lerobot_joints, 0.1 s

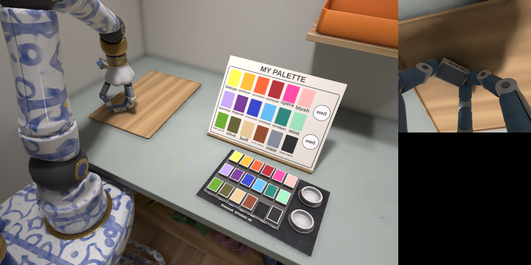R joints -9 7 6 119 -1 54 60, 410 85 32, 1 0 -100, 71 -71 1, 30, tips 0 -45 147, 10 7 147, -10 7 147. Torso joints 373. Base. Camera -199 -407 540, 72 26 -64, 37 -93 4
{"j1.pos": -8.6, "j2.pos": 6.7, "j3.pos": 5.5, "j4.pos": 119.2, "j5.pos": -1.0, "j6.pos": 53.8, "j7.pos": 59.8, "grip.pos": 21, "thumb_x.pos": 0.0, "thumb_y.pos": -45.1, "thumb_z.pos": 146.9, "index_x.pos": 9.7, "index_y.pos": 7.0, "index_z.pos": 147.0, "middle_x.pos": -10.3, "middle_y.pos": 7.0, "middle_z.pos": 147.2, "t1.pos": 373.0, "forward.pos": 0.0, "left.pos": 0.0, "turn_left.pos": 0.0}

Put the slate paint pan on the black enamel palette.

{"j1.pos": -7.2, "j2.pos": 4.2, "j3.pos": 4.8, "j4.pos": 119.5, "j5.pos": -0.6, "j6.pos": 56.0, "j7.pos": 56.0, "grip.pos": 11, "thumb_x.pos": 0.0, "thumb_y.pos": -38.4, "thumb_z.pos": 146.1, "index_x.pos": 9.6, "index_y.pos": 3.2, "index_z.pos": 146.4, "middle_x.pos": -10.7, "middle_y.pos": 4.0, "middle_z.pos": 145.9, "t1.pos": 373.0, "forward.pos": 0.0, "left.pos": 0.0, "turn_left.pos": 0.0}
